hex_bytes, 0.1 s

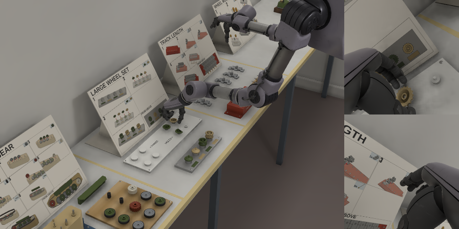R 247 1035 2373, -18 94 29, -56 -34 76, 96, tips 15 -12 123, 26 105 124, 5 106 125, -16 106 122, -40 102 103. L 14 1243 1898, -4 100 2, 86 4 -51, 41, tips 15 -19 125, 23 -75 125, 5 -75 126, -11 -40 66, -27 -38 59. Base. Camera 1274, 0 54 84, 100 -1 0

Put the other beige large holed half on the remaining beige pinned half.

800800800800800800000800800800800800800800800800800800800800800800800800800800800800A127FF7C07FF7FA826800800834801800800800800800800800800800
